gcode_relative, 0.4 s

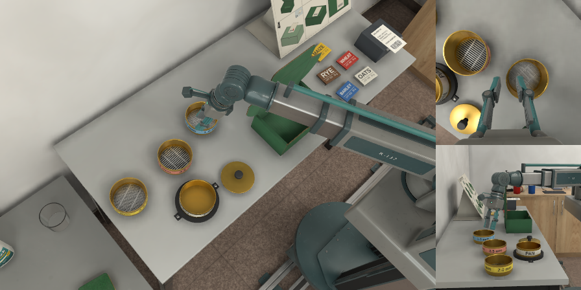R 633 342 90, 24 23 -94, 70 -72 0, 31. Camera 230 784 1135, 26 -36 -89, -67 -74 10

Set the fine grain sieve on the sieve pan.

G91 G1 X-1.6 Y-0.8 Z-4.0
